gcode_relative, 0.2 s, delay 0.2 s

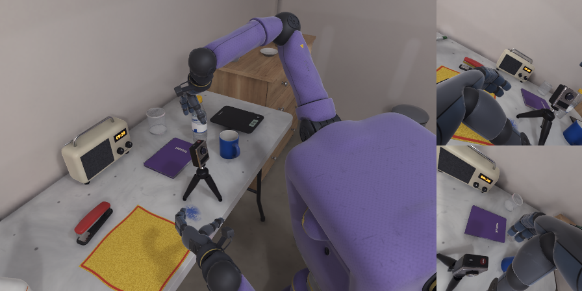R 450 -414 317, -16 13 -98, 25 -95 -17, 83, tips 17 -11 104, 26 92 107, 7 92 107. L 496 -149 166, -45 -84 -30, -88 47 1, 83, tips 17 11 104, 26 -92 107, 7 -92 107. Camera 591 376 812, -21 -77 -61, -97 26 0

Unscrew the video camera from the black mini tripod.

T1 G91 G1 X-0.3 Y0.5 Z-10.7 A-0.1 B-0.5 C0.0 S82.6
T2 G91 G1 X-0.8 Y0.2 Z-10.7
